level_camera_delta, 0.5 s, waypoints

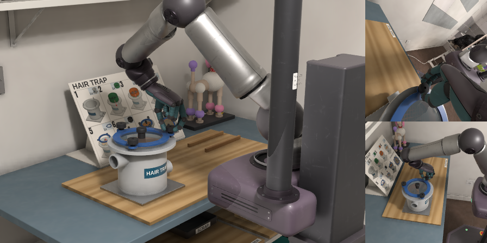R -35 490 1543, 1 100 -1, 98 -1 -19, 18, tips 9 30 124, 26 63 125, 6 63 125, -10 43 56, -22 42 51. Base. Camera 685, 0 29 96, 100 0 0

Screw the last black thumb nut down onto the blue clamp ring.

R500500499500501500502t502497500i500503500m501501500r500500500l500500500 B500500500
